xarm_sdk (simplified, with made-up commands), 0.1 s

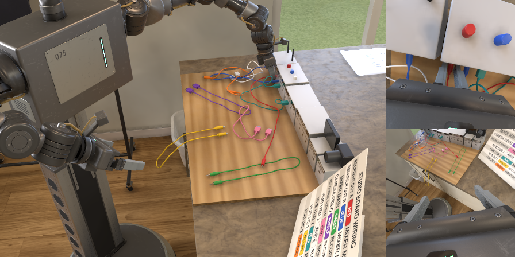R 432 -143 358, 4 75 -66, 100 -6 0, 110. L 303 813 64, 19 19 -96, 68 -73 -1, 17. Base. Camera 1078 -602 1028, -52 59 -62, 77 63 -6
right.set_servo_cartesian([432.3, -143.5, 357.6, -179.9, -48.6, 86.4])
right.set_gripper_position(850)
left.set_servo_cartesian([303.2, 812.8, 64.1, -179.6, -15.4, 43.1])
left.set_gripper_position(135)
base.move(0.0, 0.0, 0.0)

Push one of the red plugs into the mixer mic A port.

right.set_servo_cartesian([432.3, -143.3, 357.7, -179.9, -48.6, 86.4])
left.set_servo_cartesian([303.0, 812.6, 64.8, -179.6, -15.4, 43.1])
left.set_gripper_position(199)
base.move(-0.1, 0.0, 0.0)
